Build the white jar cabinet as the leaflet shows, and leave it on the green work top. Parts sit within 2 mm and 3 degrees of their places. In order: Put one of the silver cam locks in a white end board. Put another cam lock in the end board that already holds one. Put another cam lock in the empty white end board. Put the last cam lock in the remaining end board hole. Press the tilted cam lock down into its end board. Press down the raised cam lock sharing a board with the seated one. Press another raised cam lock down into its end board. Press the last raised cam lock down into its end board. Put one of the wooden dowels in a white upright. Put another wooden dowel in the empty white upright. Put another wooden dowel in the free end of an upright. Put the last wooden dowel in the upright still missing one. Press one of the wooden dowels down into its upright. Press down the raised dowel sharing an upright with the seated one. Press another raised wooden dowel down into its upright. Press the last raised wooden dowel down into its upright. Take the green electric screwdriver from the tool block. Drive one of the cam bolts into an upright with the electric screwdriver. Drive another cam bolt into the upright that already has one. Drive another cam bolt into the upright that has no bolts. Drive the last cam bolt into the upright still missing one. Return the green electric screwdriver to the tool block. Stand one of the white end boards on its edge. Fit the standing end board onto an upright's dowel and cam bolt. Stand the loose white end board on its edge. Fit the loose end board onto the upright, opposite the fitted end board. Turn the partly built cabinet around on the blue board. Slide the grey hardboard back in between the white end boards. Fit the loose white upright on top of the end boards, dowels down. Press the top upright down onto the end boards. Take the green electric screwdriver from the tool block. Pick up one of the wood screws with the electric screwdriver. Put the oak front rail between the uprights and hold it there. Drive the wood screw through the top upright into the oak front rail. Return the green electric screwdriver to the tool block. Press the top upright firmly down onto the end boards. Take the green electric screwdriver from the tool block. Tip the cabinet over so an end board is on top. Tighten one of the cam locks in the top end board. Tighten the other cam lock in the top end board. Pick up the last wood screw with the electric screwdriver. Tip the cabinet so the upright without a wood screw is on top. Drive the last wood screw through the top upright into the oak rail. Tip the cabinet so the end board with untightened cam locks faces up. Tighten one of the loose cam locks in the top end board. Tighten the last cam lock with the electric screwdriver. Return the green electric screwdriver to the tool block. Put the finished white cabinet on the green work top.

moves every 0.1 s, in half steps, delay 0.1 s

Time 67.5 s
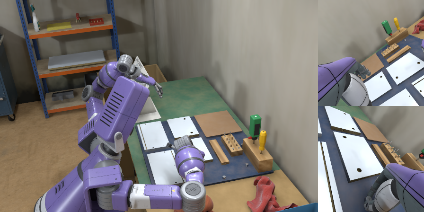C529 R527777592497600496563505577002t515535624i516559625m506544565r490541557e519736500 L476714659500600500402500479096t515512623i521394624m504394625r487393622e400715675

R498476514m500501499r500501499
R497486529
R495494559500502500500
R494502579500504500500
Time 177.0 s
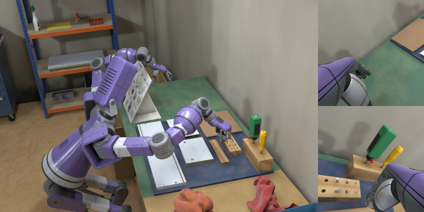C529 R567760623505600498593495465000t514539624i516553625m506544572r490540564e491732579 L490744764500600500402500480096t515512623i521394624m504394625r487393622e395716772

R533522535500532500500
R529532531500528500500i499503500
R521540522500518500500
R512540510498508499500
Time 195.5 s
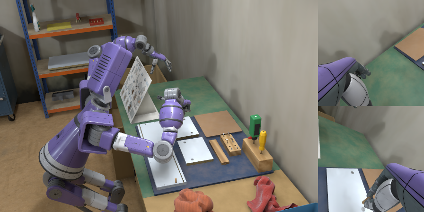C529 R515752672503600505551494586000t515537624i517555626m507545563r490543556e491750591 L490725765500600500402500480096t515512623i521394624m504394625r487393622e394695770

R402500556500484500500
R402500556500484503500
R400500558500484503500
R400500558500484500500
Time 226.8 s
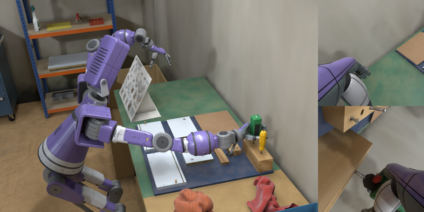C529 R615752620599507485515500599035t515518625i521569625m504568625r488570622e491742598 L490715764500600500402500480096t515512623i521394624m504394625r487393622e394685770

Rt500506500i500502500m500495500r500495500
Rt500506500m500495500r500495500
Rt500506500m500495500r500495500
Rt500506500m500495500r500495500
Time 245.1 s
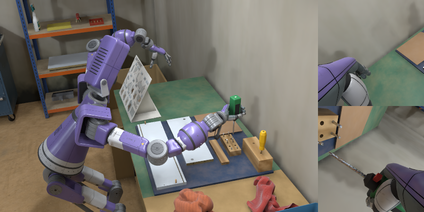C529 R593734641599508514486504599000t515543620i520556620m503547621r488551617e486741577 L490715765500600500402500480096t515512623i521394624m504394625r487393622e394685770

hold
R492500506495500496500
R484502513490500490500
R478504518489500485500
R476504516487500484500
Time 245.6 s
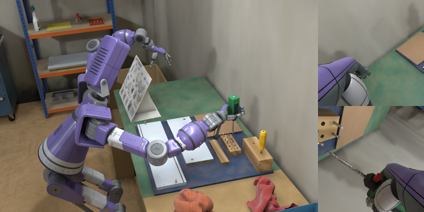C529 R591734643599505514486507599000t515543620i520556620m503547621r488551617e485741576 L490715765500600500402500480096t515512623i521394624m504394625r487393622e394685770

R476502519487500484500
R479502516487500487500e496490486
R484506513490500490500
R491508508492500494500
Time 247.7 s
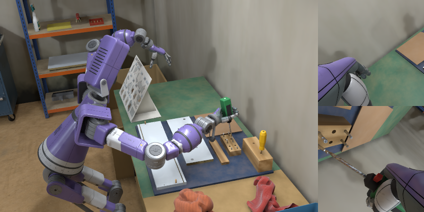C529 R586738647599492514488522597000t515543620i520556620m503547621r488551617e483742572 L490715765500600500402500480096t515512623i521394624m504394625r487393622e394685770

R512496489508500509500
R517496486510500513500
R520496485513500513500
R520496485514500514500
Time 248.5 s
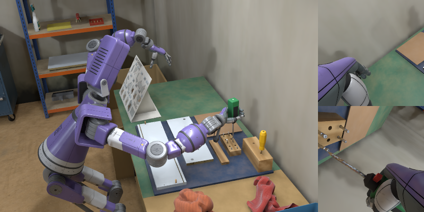C529 R592738642599506513486506599000t515543620i520556620m503547621r488552618e485742576 L490715765500600500402500480096t515512623i521394624m504394625r487393622e394685770

R503474497e504480498
R500480500e503484497
Re500492497
hold
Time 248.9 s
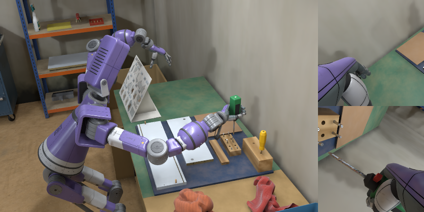C529 R593734641599508513486504599000t515543620i520556620m503547621r488552618e486739576 L490715765500600500402500480096t515512623i521394624m504394625r487393622e394685770

hold
R492502501501500496500
R483504502500500490500
R477504502499500489500
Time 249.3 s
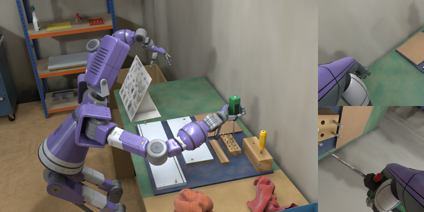C529 R592734641599505513486505599000t515543620i520556620m503547621r488552618e485740576 L490715765500600500402500480096t515512623i521394624m504394625r487393622e394685770

R477504502499500489500
R483506502499500492500
R490510500499500494500
R496506499
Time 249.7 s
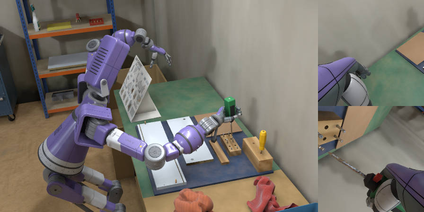C529 R588735642599498513487506599000t515543620i520556620m503547621r488552618e483743572 L490715765500600500402500480096t515512623i521394624m504394625r487393622e394685770

hold
hold
hold
R498502499501498498500
R500504497
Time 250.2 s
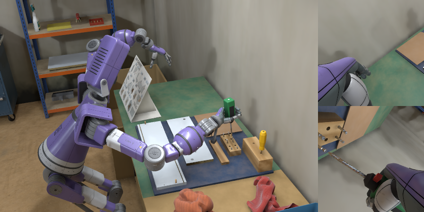C529 R588736641599497513487506599000t515543620i520556620m503547621r488552618e482744571 L490715765500600500402500480096t515512623i521394624m504394625r487393622e394685770

R500508497501500498500
R501508498
R500512500
R502512501
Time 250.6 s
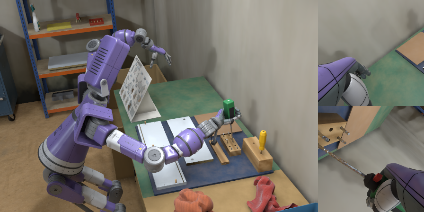C529 R588737641599495514487506599000t515543620i520556620m503547621r488552618e482747572 L490715765500600500402500480096t515512623i521394624m504394625r487393622e394685770

hold
hold
hold
hold
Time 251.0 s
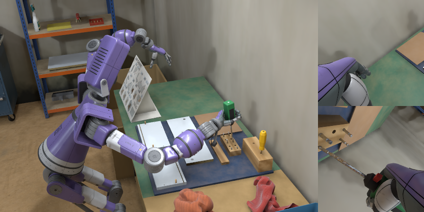C529 R588739641599495514487506599000t515543620i520556620m503547621r488552618e481748573 L490715765500600500402500480096t515512623i521394624m504394625r487393622e394685770

R498492499
R500488500499500502500
R506488499499500504500
R513496500500500510500
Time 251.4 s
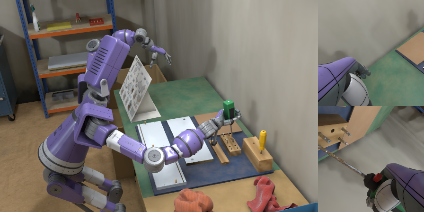C529 R588739641599495514487506599000t515543620i520556620m503547621r488552618e482747572 L490715765500600500402500480096t515512623i521394624m504394625r487393622e394685770

R520500501500500516500
R522498502499500517500e516472516
R516492500499500514500e514472511
R511486499500500510500e511476509
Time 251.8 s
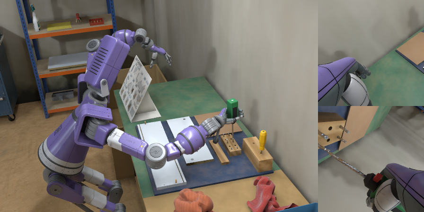C529 R591738641599504514486505599000t515543620i520556620m503547621r488552618e484743575 L490716765500600500402500480096t515512623i521394624m504394625r487393622e394685770

R506480499e506480505
R503478500500500503500e504482501
R500484500
hold
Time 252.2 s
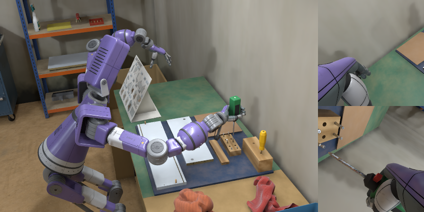C529 R593735641599508514486505599000t515543620i520556620m503547621r488552618e486739576 L490715765500600500402500480096t515512623i521394624m504394625r487393622e394685770

hold
hold
R491502505497500495500
R483506512493500489500
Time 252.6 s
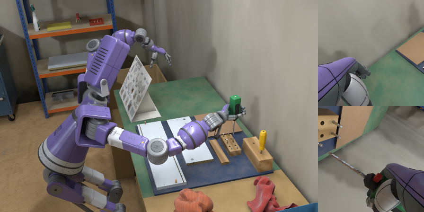C529 R593734641599508514486505599000t515543620i520556620m503547621r488552618e486739576 L490715765500600500402500480096t515512623i521394624m504394625r487393622e394685770

R483512512492500491500
R489512507495500493500
R495508503
hold
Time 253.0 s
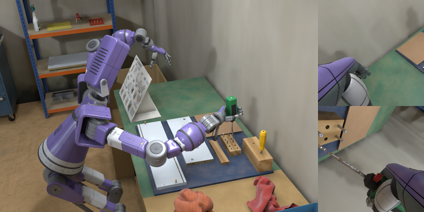C529 R590737643599502513487510599000t515543620i520556620m503547621r488552618e485740574 L490715765500600500402500480096t515512623i521394624m504394625r487393622e394685770

hold
hold
R502502504497500500500
R505506509494500501500
hold
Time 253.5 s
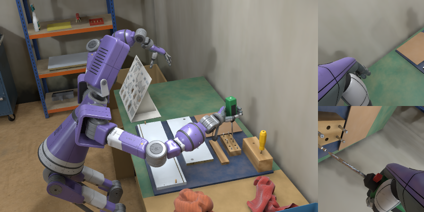C529 R590737644599501513487511598000t515543620i520556620m503547621r488552618e484740574 L490715765500600500402500480096t515512623i521394624m504394625r487393622e394685770

hold
hold
R500500500
R500502500
R500506500
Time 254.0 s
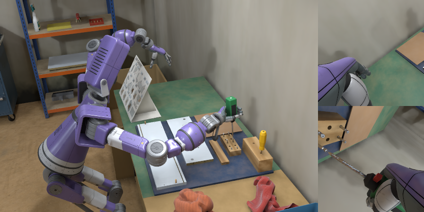C529 R590737645599501513487513598000t515543620i520556620m503547621r488552618e485740575 L490715765500600500402500480096t515512623i521394624m504394625r487393622e394685770

R501510498
R501512498
R500512500
R500512500
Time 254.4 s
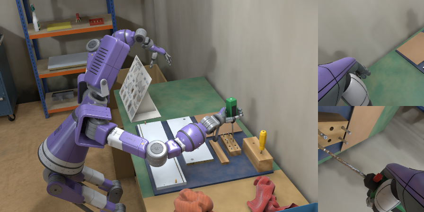C529 R591739645599501513487512598000t515543620i520556620m503547621r488552618e485741575 L490715765500600500402500480096t515512623i521394624m504394625r487393622e394685770

hold
R501510498499500502500
hold
R500500500
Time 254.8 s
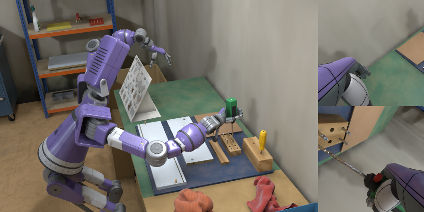C529 R591739645599502513487512598000t514543620i519556620m503547621r488552618e485741575 L490715765500600500402500480096t515512623i521394624m504394625r487393622e394685770

R500494500500500500500
R505492494506500502500
R509492486511500506500
R508492484512500507500
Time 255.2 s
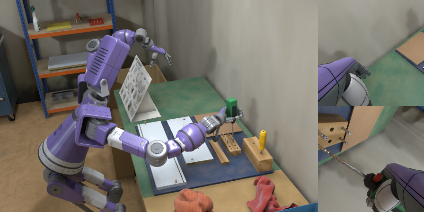C529 R591739644599503513487511599000t515543620i520556620m503547621r488552618e485741575 L490716765500600500402500480096t515512623i521394624m504394625r487393622e394685770

R507486485512500507500
R505480491
R504476495
R501480498
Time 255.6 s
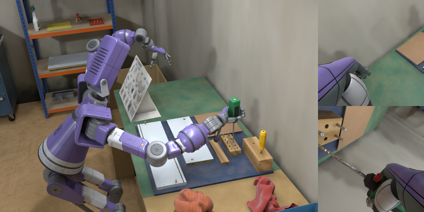C529 R592737641599506514486503599000t515543620i520556620m503547621r488552618e485742576 L490715765500600500402500480096t515512623i521394624m504394625r487393622e394685770

Re501488496
hold
R500498500
R499494502
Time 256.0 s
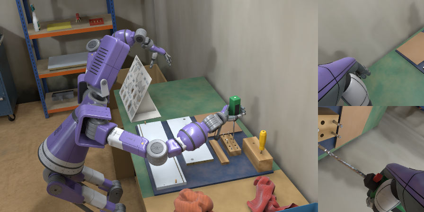C529 R593735641599506514486503599000t515543620i520556620m503547621r488552618e485740576 L490716765500600500402500480096t515512623i521394624m504394625r487393622e394685770

R499482502
R500466500
R501452498
R498446499
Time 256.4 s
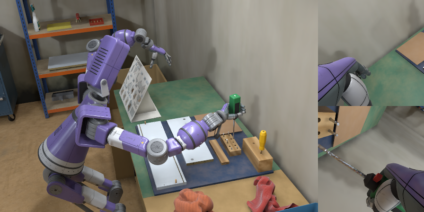C529 R593731641599506514486503599000t515543620i520556620m503547621r488552618e486738576 L490715765500600500402500480096t515512623i521394624m504394625r487393622e394685770

R498452499
R500464500
R500480500
hold
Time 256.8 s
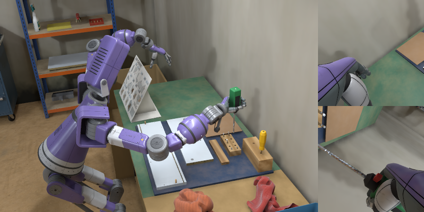C529 R593722641599506514486503599000t515543620i520556620m503547621r488552618e487733576 L490715765500600500402500480096t515512623i521394624m504394625r487393622e394685770

hold
R500498500
Rt503533481i501486495m502493497r500498499
B500497500
Rt503533481i500487496m501494498 B500493500
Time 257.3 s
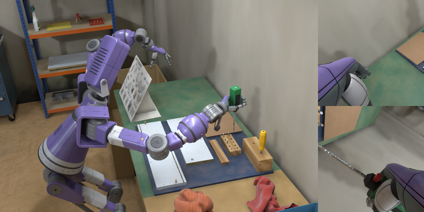C529 R593721641599506514486503599000t515543620i520556620m504548621r488552618e487733576 L490715765500600500402500480096t515512623i521394624m504394625r487393622e394685770

Ri498489497m498497500 B501487500
B501482500
Ri499487495m499494497 B501477500
Ri500485494m500491495r500498500 B501473499
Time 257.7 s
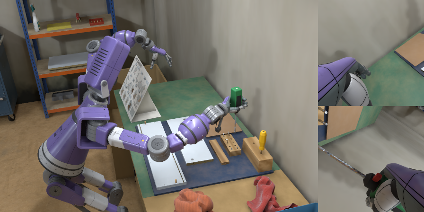C529 R594721637599506514486503599000t516543620i520558621m505550623r487552618e488733571 L491716760500600500402500480096t515512623i521394624m504394625r487393622e395685765

B501470499
B501467500
Ri499488496m502491495r501497499 B501465500
B501462499
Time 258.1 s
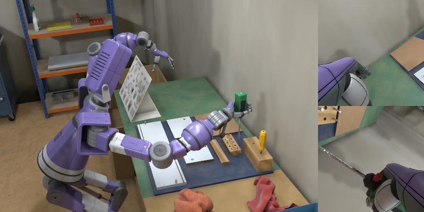C529 R597721624599506513486503599000t515543620i521556620m503548621r487553618e491733559 L494715748500600500402500480096t515512623i521394624m504394625r487393622e398685753

Rm502492496 B501462499
Rm500495499 B501462500
Rt502532481m498497500 B501463500
B501464499
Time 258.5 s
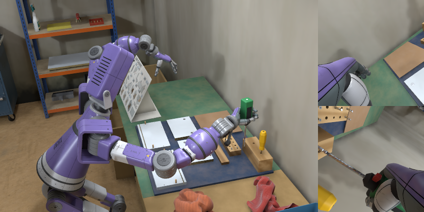C529 R601721608599506513487503599000t517543620i521556620m507549622r488553618e495733544 L498715732500600500402500481096t515512623i521394624m504394625r487393622e402685738

Rm499493497 B501468499
Rt502532482i500487496m500491495 B501470500
B501474500
B501478500
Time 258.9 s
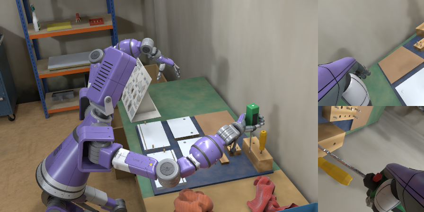C529 R604721594599506513487503599000t516543620i521557620m504549622r488552618e498733530 L502715718500600500402500481096t515512623i521394624m504394625r487393622e405685724

Rm502491495 B501483500
B501488500
Rm501492497 B500493500
Ri498488496m498498500r500496498
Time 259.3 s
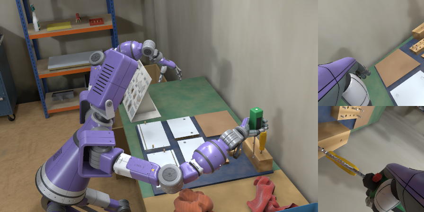C529 R606721587599506513487503599000t517543620i522557621m507548621r488553618e500733522 L504715711500600500402500481096t515512623i521394624m504394625r487393622e407685716

hold
Rm501492496
Ri499486495r501498500
hold
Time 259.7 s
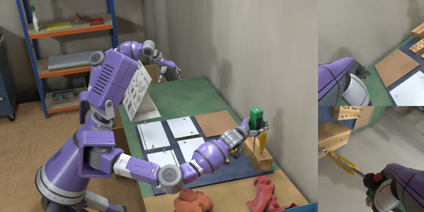C529 R606721586599506513487503599000t516543620i521557621m504549622r487552617e500733522 L503715710500600500402500481096t515512623i521394624m504394625r487393622e407685716

hold
Rt502532482r500497499
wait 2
Lt504498501i500498499
Lt531479502i501490496m500493499r500498499
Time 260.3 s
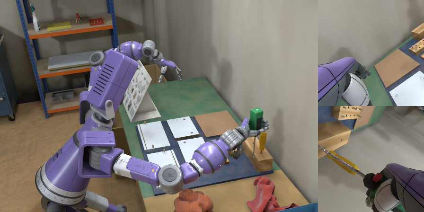C529 R606721586599506513487503599000t516543620i521557621m504548621r487552618e500733522 L503715710500600500402500481096t515512623i521394624m504394625r487393622e407685716

Lt555449491i503474485m500482496r499488496
Lt555421471i505467477m500468489r497480491
Lt521410454i505472477m500463480r496468480
Lt491431460m501476485r496475482
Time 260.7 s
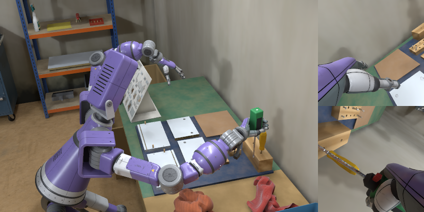C529 R606721586599506513487503599000t516543620i521557621m504548621r487552618e500733522 L503715710500600500402500481069t577453608i525369609m504369619r486378616e407685716

Lt479461477m501488491
Lt488488493i500498498m500495496r499499499
Lt493502503i494517514m499515511r500508507
Lt493518511i491551527m499564519r502545520
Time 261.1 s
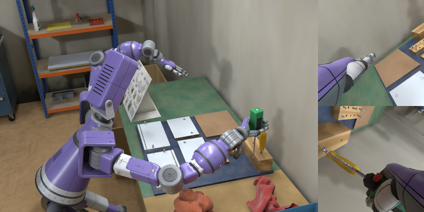C529 R606721586599506513487503599000t516543620i521557621m504548621r487552618e500733522 L503715710500600500402500481030t561400576i526360602m504349605r483359602e407685716

Lt484532512i491579523m501599491r505587501
Lt473542504i496570510m502586456r507589465
Lt470540494m503544451r506556447
Li501516497
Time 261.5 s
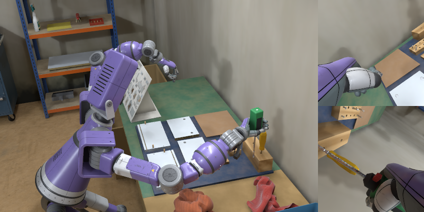C529 R606721586599506513487503599000t516543620i521557621m504548621r487552618e500733522 L503715710500600500402500481000t539435588i516439628m505453590r489454593e407685716

Lt489511495i500506499m500501492
Lt496502497i500502500r500500495
R489500507500498500500 L495506496498504499500t497502499i500505499m500500499
R469500519500492500500 L485520487498512496500t498502499i500503499
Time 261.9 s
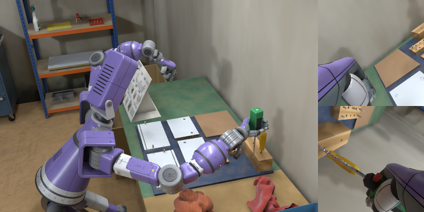C529 R606721586599506513487503599000t516543620i521557621m504548621r487552618e500733522 L503716710500600500402500481000t523453581i517448626m506456574r490460567e407685716

R445500532499486502500 L474536478496520492500t499503500
R423500543499482502500 L464550468495526488500t500501500i500501500
R411502551500478500500 L460556464493532486500
R409504554502476501500e483504470 L459558461493534486500
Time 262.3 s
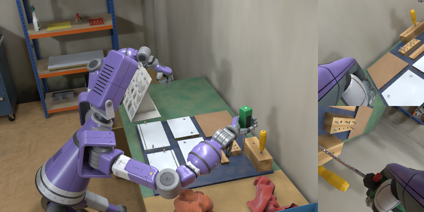C529 R593721594597506524476503597000t516543620i521557621m504548621r487552618e497734517 L498724705507600496400507496000t521456580i517452624m506456574r490460566e402697721

R409504554500476503500 L459560461493534486500
R407502556499476502500 L461560460493534484500
R409502554499476502500 L459558461493534486500
R409502554499476502500 L459562461493534486500
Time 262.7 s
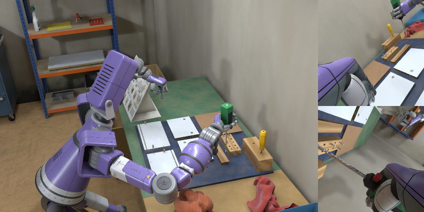C529 R574722606592506539460503592000t516543620i521557621m504548621r487552618e494735511 L490736696517598489404519520000t521456580i517452624m506456574r490460566e400731724

R407502556500474500500 L458566463493532486500
R406504558500474500500e498502499 L460576464492532488500
R407502556499476502500 L464588468495528491500
R410502553499476502500 L470598473495522493500
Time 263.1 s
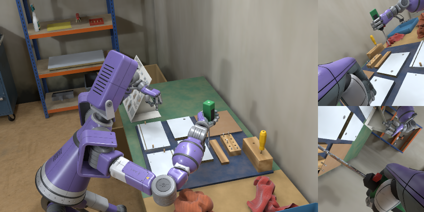C529 R554723618583506555445503583000t516543620i521557621m504548621r487552618e493736510 L482751688523595480413529540000t521456580i517452624m506456574r490460566e399760715

R410502556499476502500 L478600479495514496500
R409502557502476501500 L486594486498508499500
R406502558500476500500e512500520 L490580490500506500500
R409504554499476502500e513500521 L494556495
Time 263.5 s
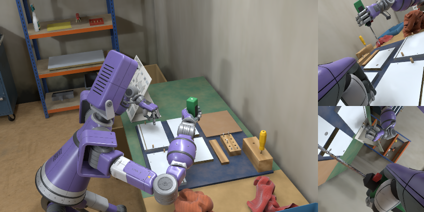C529 R537723629574506566433503574000t516543620i521557621m504548621r487552618e494737512 L478768684524594475418533547000t521456580i517452624m506456574r490460566e391776701

R409502557499476502500e517500530 L497540497
R409504557499476502500e519502536 L500532500500500500500
R410502556500476500500e519502539 L500524500
R410504556499476502500e520502545
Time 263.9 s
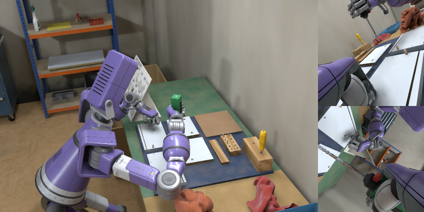C529 R515724642561507579421503561000t516543620i521557621m504548621r487552618e498737518 L477778684524594475419534548000t521456580i517452624m506456574r490460566e388780696

R417514554499478502500 L500516500
R428532547499480502500
R448548535499486502500
R472550518
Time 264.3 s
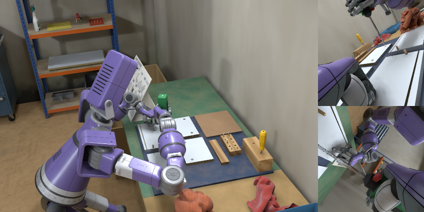C529 R498729653548507587412503548000t516543620i521557621m504548621r487552618e501739528 L477778684524594475419534548000t521456580i517451625m506456574r490460566e388780695

R489548507t501531483r501496498 Li500502499
R500542500
R502532501
hold
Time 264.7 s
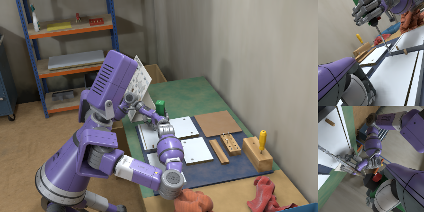C529 R496739654547507588412503547000t516543620i521557621m504548621r488551617e500746529 L477778684525594475419534548000t521456580i517450625m506456574r490460566e388780695

R502504501 Li501504499
hold
hold
R502498501 L500516500i501504498
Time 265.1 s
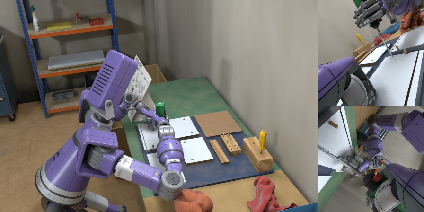C529 R496740654547507588412503547000t516543620i521557621m504548621r488551617e499747529 L477778684524594475419534548000t521456580i517451625m506456574r490460566e388780695

Li500504498
hold
Li500505498
Li501506498
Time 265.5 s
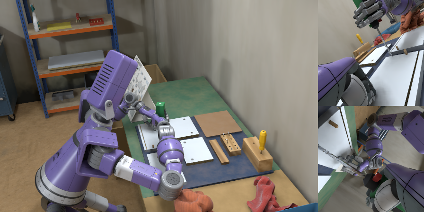C529 R496740654547507588412503547000t516543620i521557621m504548621r488551617e499746529 L477778683525594475419534548000t521456580i517450625m506456574r490460566e388780695

Ri499486495m501492496r500498499
hold
Li500503499
Ri500485495m502490495r501499500 Li500504499
